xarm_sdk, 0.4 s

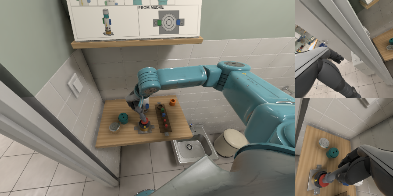R 447 -162 182, -8 -22 -97, 88 45 -17, 13, tips 16 32 125, 22 60 126, 5 60 125. L 284 292 509, 0 0 -100, -100 0 0, 96, tips 15 12 123, 21 -106 124, 4 -106 125. Base. Head -28 45. Camera 126 -39 605, 62 -33 -71, -47 -88 0
right.set_servo_cartesian([446.5, -161.9, 182.4, -170.1, 9.2, 118.6])
right.set_gripper_position(113)
right.move_thumb(15.8, 32.2, 124.8)
right.move_index(22.5, 59.9, 125.9)
right.move_middle(4.6, 60.0, 125.0)
left.set_servo_cartesian([284.1, 292.3, 508.6, -180.0, 0.0, -90.0])
left.set_gripper_position(850)
left.move_thumb(15.2, 12.0, 123.1)
left.move_index(21.2, -105.7, 124.2)
left.move_middle(4.1, -106.2, 125.3)
base.move(0.0, 0.0, 0.0)
head.move(-28.3, 45.2)

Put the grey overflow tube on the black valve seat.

right.set_servo_cartesian([448.0, -159.5, 171.9, -170.1, 9.2, 118.6])
right.set_gripper_position(0)
right.move_thumb(19.9, 55.9, 115.9)
right.move_index(20.5, 44.3, 119.9)
right.move_middle(4.8, 53.2, 122.0)
left.set_servo_cartesian([284.2, 292.6, 508.5, -180.0, 0.0, -90.0])
base.move(0.1, -0.1, 0.0)
head.move(-28.2, 45.1)
